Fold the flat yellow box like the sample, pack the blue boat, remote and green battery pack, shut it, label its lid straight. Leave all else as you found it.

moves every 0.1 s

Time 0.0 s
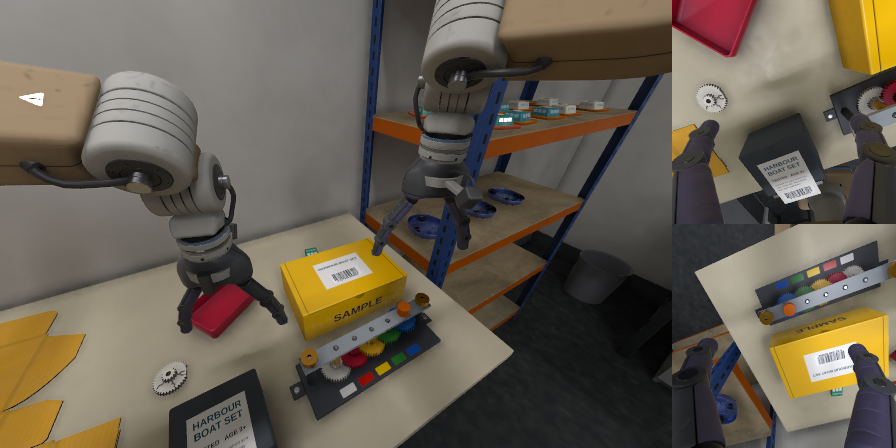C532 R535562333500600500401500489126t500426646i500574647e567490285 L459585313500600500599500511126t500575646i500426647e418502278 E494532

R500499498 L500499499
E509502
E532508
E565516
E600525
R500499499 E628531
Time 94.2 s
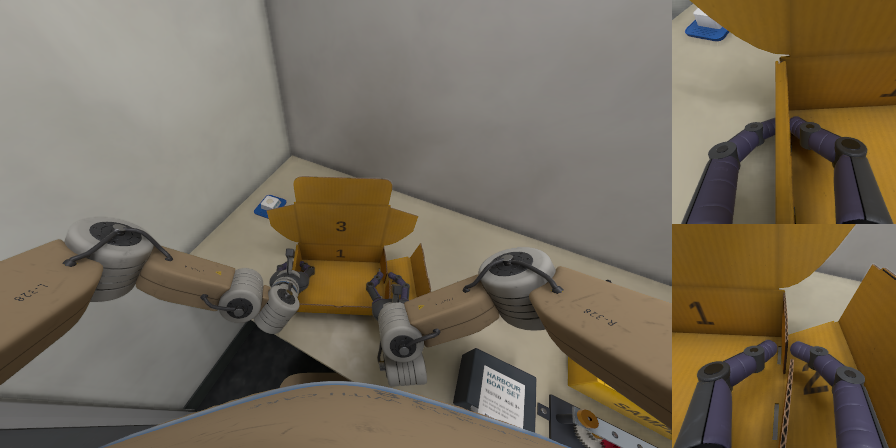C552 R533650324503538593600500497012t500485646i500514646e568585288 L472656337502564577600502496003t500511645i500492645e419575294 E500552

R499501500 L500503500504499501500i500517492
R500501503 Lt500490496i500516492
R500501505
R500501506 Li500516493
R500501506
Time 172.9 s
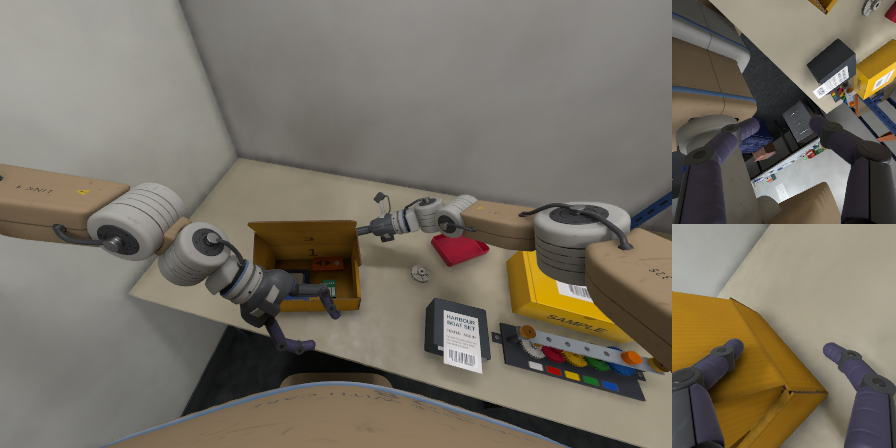C552 R506642352416552512549565558079t500452646i500547647e582569297 L493612281567571480563458565049t500533646i500467647e394544295 E500552

hold
hold
L502511502505497505500
L504524506510494510500
L505530508512493512500
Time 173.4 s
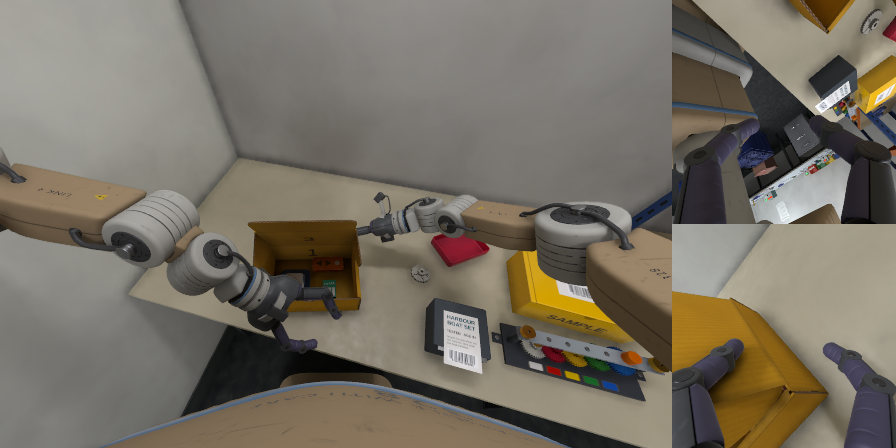C552 R506642352416552512549565558079t500452646i500547647e583569297 L494618283562578490564458565049t500533646i500467647e398545297 E500552

L505531508513492512500
L505531508513492513500
R500496498500499499500 L505531508513492513500
R499485496497497497500 L505530508513492513500
R498474493494494494500 L504531508513492512500
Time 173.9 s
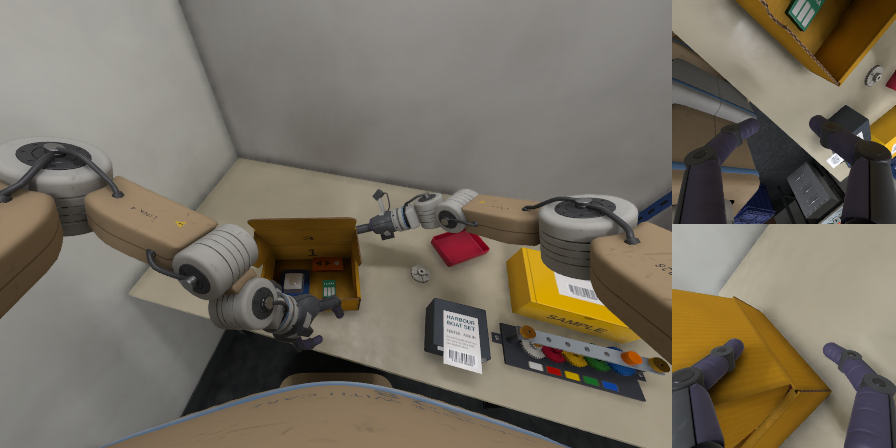C552 R506638351417555509549565557079t500452646i500547647e583567298 L496635289543589515564458564049t500533646i500467647e419550303 E500552

R498470490493491491500 L504530508513492512500e556511501
R498473489493490491500 L504530508513492512500
R499482492495494494500 L504524510510494510500
L502519510507496507500
L500515512504497504500
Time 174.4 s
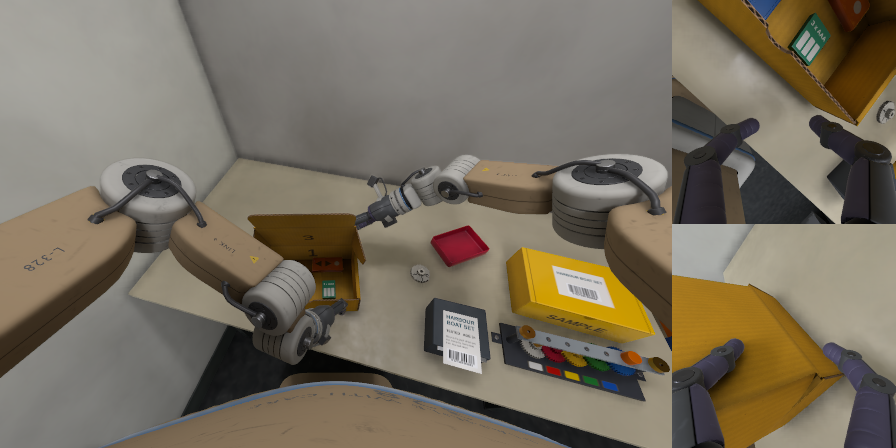C552 R505630348422563496550565557079t500452646i500547647e581555303 L497648295526591534565458564049t500533646i500467647e441557302 E500552

L499511512503498503500
R499501495 L499505507
R499503492 L499501501
R500504490501500501500
R500507489501501501500
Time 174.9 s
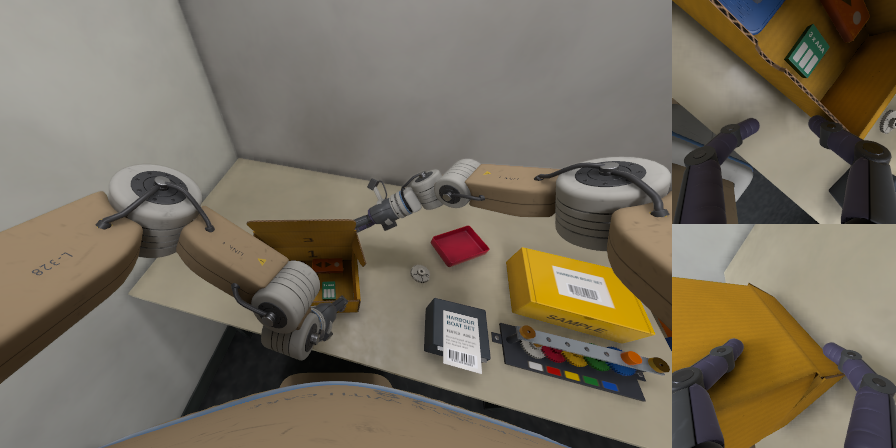C552 R505631346422562497550566557080t500451646i500547647e583556302 L497651297524590535565458564048t500532646i500467647e442559301 E500552

R501510489503503503500 Lt500501500
R500514488504504504500t500501500 Lt500502500
R501518488505505504500t500503500 Lt500503500
R501520489506505504500t500504500
R500521488506503503500t500505500 Lt500506501
